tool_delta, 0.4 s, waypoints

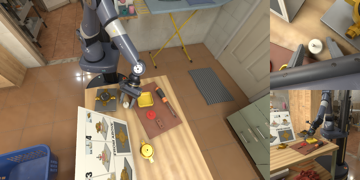R -49 630 306, -30 81 -50, -86 -1 51, 55. Base. Camera 1507, 0 84 54, 100 0 0

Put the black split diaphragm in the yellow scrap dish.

R513501476505501501500
